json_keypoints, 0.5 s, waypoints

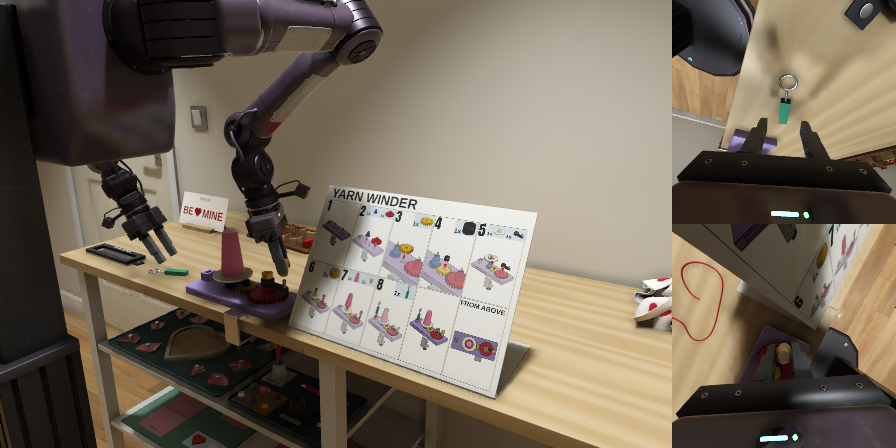R 359 -112 107, 13 -21 -97, -86 -51 0, 21. L 360 284 54, 21 -46 -87, 91 41 0, 47. Base. Camera -374 -769 482, 78 55 -28, 57 -82 -2
{"right": {"points": [344.3, -87.2, 223.6, 376.9, -101.7, 107.2, 341.8, -122.4, 107.1]}, "left": {"points": [334.8, 339.3, 157.4, 390.1, 298.0, 53.7, 329.2, 270.8, 53.5]}, "base": [0.0, 0.0, 0.000]}

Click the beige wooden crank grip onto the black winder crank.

{"right": {"points": [344.9, -90.1, 213.2, 372.2, -107.0, 96.6, 345.4, -122.8, 96.7]}, "left": {"points": [334.7, 339.3, 157.5, 390.0, 298.2, 53.7, 329.0, 270.9, 53.6]}, "base": [0.0, -0.2, 0.001]}
